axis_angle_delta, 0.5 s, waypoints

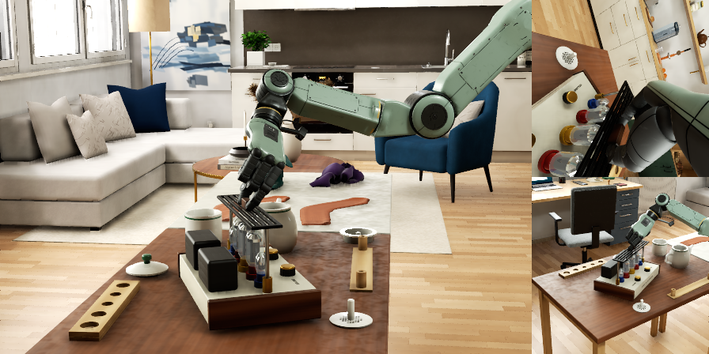R 778 -98 206, 48 -8 -87, 15 99 0, 21, tips 20 29 148, 20 86 149, 8 52 85, -14 49 75. Base. Camera 1409 1373 548, -41 -89 -18, -91 42 -1

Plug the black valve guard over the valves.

position: 0.0 0.0 -0.2; rotation: -0.76 0.40 0.50 1.0; gripper: 2.2; thumb: 0.0 -0.1 0.0; index: 0.0 0.1 0.0; middle: -0.1 0.0 -0.2; ring: 0.0 0.0 0.0
base: 0.0 0.0 -0.1
